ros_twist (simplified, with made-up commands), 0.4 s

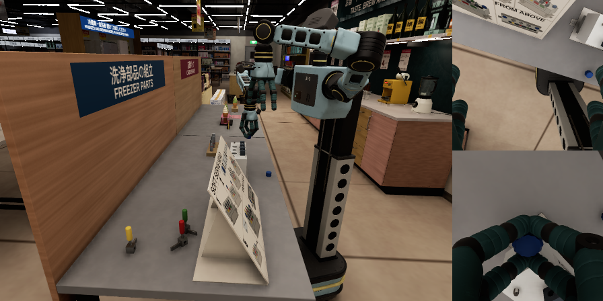R 351 -109 992, 0 0 -100, -54 84 0, 0, tips 19 -3 129, 19 6 130, -19 4 130, -19 -5 130. L 465 305 1230, 0 0 -100, 0 -100 0, 112, tips 19 66 131, 19 -66 131, -19 -66 131, -19 66 131. Base. Camera 806 1121 1375, -25 -91 -34, -97 26 2

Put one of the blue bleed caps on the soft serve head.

right_twist: {linear: {x: 0.158, y: 0.081, z: -0.025}, angular: {x: 0.00, y: -0.01, z: -0.38}}
right_gripper: {position: 0.000}
right_thumb: {thumb_x: 0.000, thumb_y: 0.000, thumb_z: 0.000}
right_index: {index_x: 0.000, index_y: 0.000, index_z: 0.000}
right_middle: {middle_x: 0.000, middle_y: 0.000, middle_z: 0.000}
right_ring: {ring_x: 0.000, ring_y: 0.000, ring_z: 0.000}
left_twist: {linear: {x: 0.002, y: 0.002, z: -0.001}, angular: {x: 0.00, y: 0.00, z: 0.00}}
left_gripper: {position: 0.112}
left_thumb: {thumb_x: 0.000, thumb_y: 0.000, thumb_z: 0.000}
left_index: {index_x: 0.000, index_y: 0.000, index_z: 0.000}
left_middle: {middle_x: 0.000, middle_y: 0.000, middle_z: 0.000}
left_ring: {ring_x: 0.000, ring_y: 0.000, ring_z: 0.000}
cmd_vel: {linear: {x: 0.000, y: 0.000}, angular: {z: 0.000}}
